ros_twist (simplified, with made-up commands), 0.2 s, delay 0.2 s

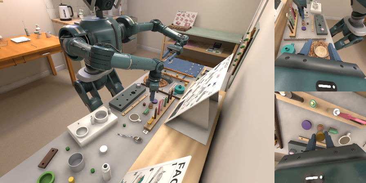R 452 -39 84, -1 0 -100, 51 -86 -1, 28. L 367 309 196, -21 -85 -48, -97 26 -3, 54. Base. Camera 741 -650 605, -44 68 -59, 82 57 4

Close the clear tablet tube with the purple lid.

right_twist: {linear: {x: 0.000, y: 0.001, z: 0.060}, angular: {x: 0.00, y: 0.00, z: 0.00}}
right_gripper: {position: 0.000}
left_twist: {linear: {x: 0.017, y: -0.057, z: -0.023}, angular: {x: 0.19, y: -0.14, z: -0.07}}
left_gripper: {position: 0.064}
cmd_vel: {linear: {x: 0.000, y: 0.000}, angular: {z: 0.00}}
